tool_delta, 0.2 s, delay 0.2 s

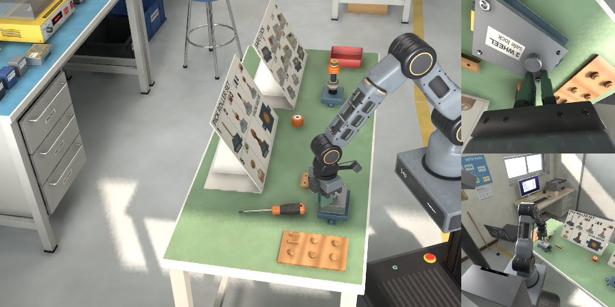R 210 1256 1369, 1 100 1, 49 0 -87, 13. Base. Camera 2142, -3 61 79, 100 5 0

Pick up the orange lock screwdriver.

R501490482505503479500 B500500500
